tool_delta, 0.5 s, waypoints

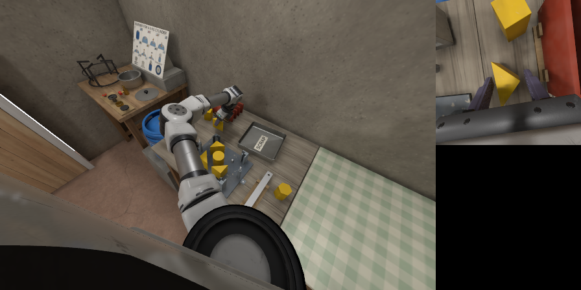R 10 597 655, -30 93 22, 57 0 82, 57. Base. Camera 1432, 0 79 62, 100 0 0

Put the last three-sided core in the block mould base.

R500500499500500500460 B500500500
